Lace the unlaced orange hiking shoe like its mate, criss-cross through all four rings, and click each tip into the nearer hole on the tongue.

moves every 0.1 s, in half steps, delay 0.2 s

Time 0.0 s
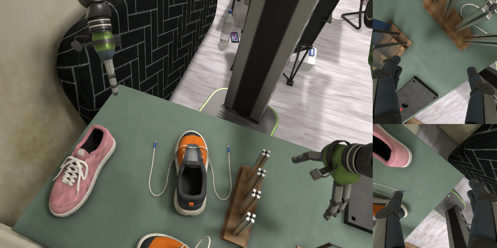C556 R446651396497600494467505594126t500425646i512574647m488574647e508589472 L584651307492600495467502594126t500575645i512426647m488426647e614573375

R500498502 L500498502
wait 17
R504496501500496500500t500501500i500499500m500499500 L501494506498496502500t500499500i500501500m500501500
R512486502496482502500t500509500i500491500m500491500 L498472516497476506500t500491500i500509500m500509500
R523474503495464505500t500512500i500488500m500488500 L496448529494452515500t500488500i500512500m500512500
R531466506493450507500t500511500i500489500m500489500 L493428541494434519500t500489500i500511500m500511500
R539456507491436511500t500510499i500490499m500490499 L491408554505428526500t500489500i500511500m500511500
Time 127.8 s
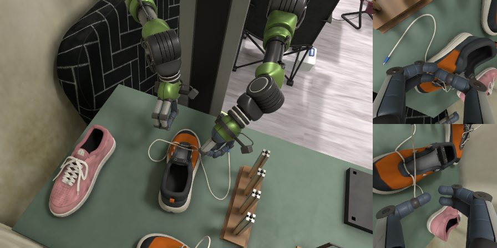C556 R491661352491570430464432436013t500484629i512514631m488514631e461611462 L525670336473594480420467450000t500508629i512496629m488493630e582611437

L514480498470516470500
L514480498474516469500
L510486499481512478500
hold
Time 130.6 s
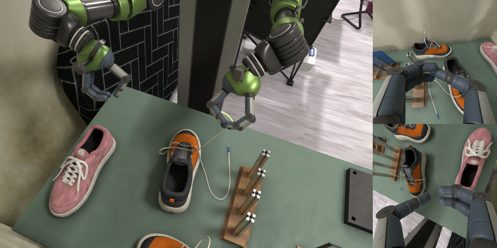C556 R454636360529586459406534505013t500484629i512514631m488514631e473613450 L527626332468553422416522550000t500507629i512496629m488493630e584608448

R413474511549556459500 L457408497484538472500
R419474510550552463500 L459410497485538474500
R443480509535536475500 L467422496490528481500
R470490506 L475434493495518489500
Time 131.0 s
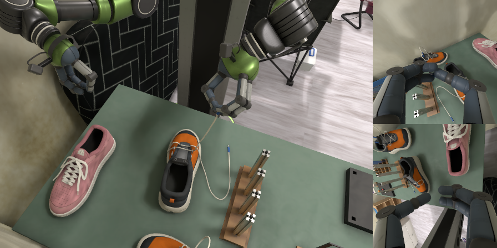C556 R439632362540587471426549545013t500484629i512514631m488514631e466613442 L519611332459552425434540564000t500507629i512496629m488493630e581612435

R493496505506506497500 L485444492499508492500
R501498504502502502500 L489448491501506494500
L493464495
hold
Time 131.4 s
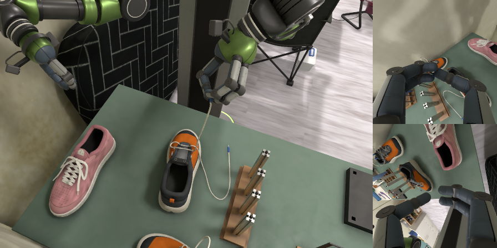C556 R432630363546586478440548564013t500484629i512514631m488514631e461613438 L514599330454553429447549570000t500507629i512496629m488493630e576613420

hold
hold
R502498502
Lt500495497m500505498
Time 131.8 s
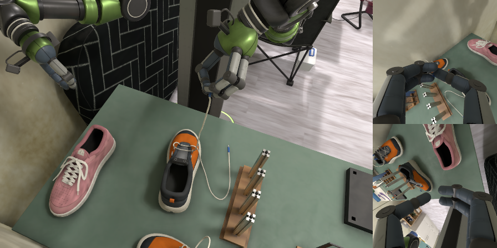C556 R432630363545586478440548564013t500484629i512514631m488514631e461613438 L513594329454554430449549571000t500507629i512496629m488493630e573613414

hold
hold
L504500501
hold
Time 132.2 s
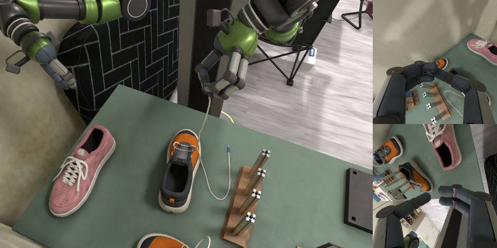C556 R432630363545586478440548564013t500484629i512514631m488514631e461613438 L513594329454554430449549571000t500507629i512496629m488492631e573613414

hold
hold
L485528526498514486500
L470558548494526472500
